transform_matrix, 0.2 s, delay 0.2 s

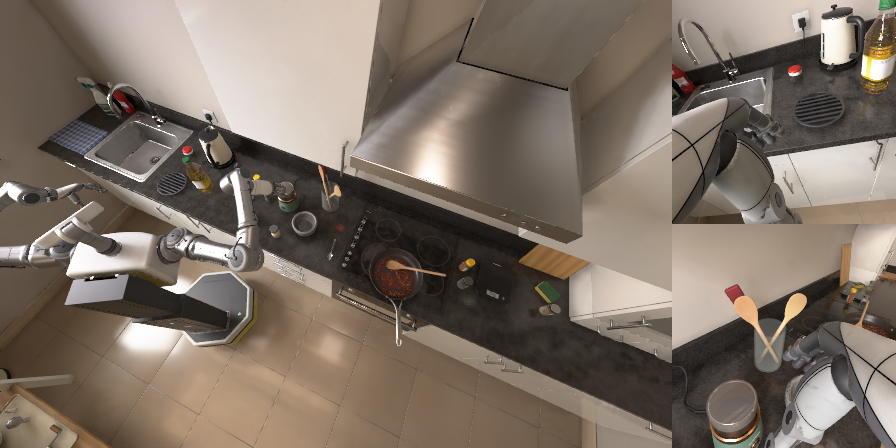R 340 -621 297, 45 -10 -89, -19 -98 1, 104, tips 9 -10 133, 25 112 135, 6 112 136, -12 113 132. L 404 281 224, -8 -30 -95, -97 24 1, 104, tips 9 10 133, 25 -113 135, 7 -112 136, -11 -113 131. Base. Camera -424 -833 1338, 45 -7 -89, -11 -99 2
right matrix: 0.874 -0.189 0.448 0.340 -0.162 -0.982 -0.098 -0.621 0.459 0.013 -0.888 0.297; gripper: 0.104; thumb: 0.009 -0.010 0.133; index: 0.025 0.112 0.135; middle: 0.006 0.112 0.136; ring: -0.012 0.113 0.132
left matrix: -0.225 -0.971 -0.083 0.404 -0.924 0.240 -0.297 0.281 0.308 0.009 -0.951 0.224; gripper: 0.104; thumb: 0.009 0.010 0.133; index: 0.025 -0.113 0.135; middle: 0.007 -0.112 0.136; ring: -0.011 -0.113 0.131
base: 0.000 0.000 0.000

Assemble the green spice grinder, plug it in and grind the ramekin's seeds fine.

done
